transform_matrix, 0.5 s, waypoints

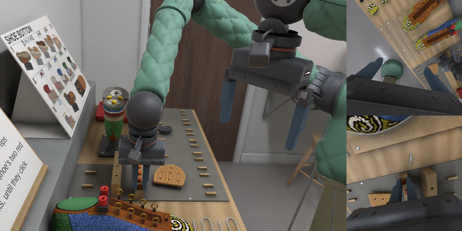R 752 -399 37, 0 0 -100, 75 -66 0, 13. L 770 -116 318, 0 0 -100, 0 -100 0, 110. Camera 1215 81 524, -70 -59 -40, -67 73 10
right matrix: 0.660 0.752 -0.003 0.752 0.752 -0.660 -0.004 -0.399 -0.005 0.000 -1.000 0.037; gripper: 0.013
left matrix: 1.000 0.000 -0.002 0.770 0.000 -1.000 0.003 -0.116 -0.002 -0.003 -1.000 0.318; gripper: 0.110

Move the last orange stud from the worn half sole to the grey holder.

right matrix: 0.660 0.751 -0.001 0.753 0.751 -0.660 -0.004 -0.399 -0.004 0.002 -1.000 0.037; gripper: 0.024
left matrix: 1.000 -0.001 -0.002 0.770 -0.001 -1.000 0.002 -0.116 -0.002 -0.002 -1.000 0.318
